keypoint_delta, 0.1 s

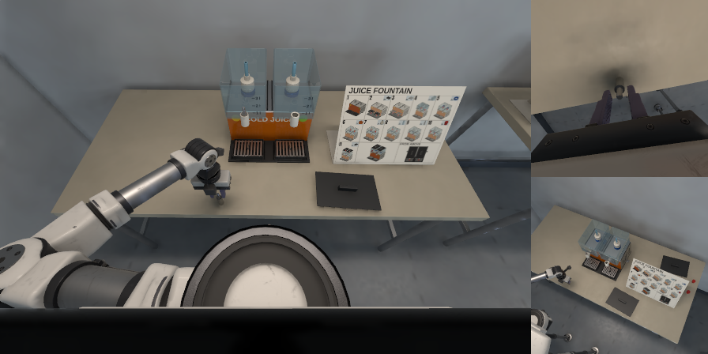R -165 651 338, 0 100 0, 100 0 -1, 29. Base. Head 0 58. Camera 724, 0 85 53, 100 0 0

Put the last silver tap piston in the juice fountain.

R501505500500499500500499500 B500500500 E500500
